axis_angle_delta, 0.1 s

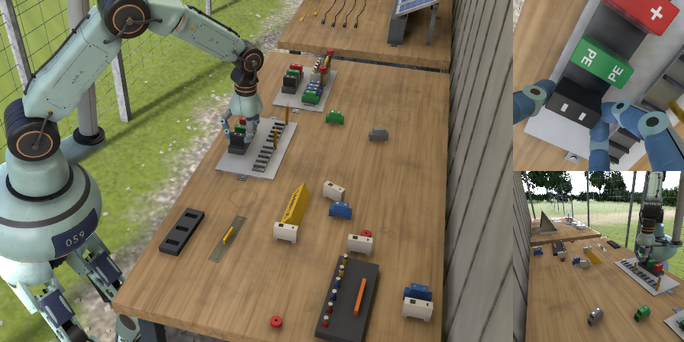R 270 455 56, -1 -1 -100, 94 34 -1, 25, tips 0 -50 146, 5 4 145, -5 4 145. Base. Camera 1054 -612 935, -46 65 -60, 82 57 0

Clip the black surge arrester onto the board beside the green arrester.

position: 0.0 0.0 -1.0; gripper: 3.8; thumb: 0.0 3.7 -1.1; index: -3.5 -2.1 -3.6; middle: 3.5 -2.1 -3.5
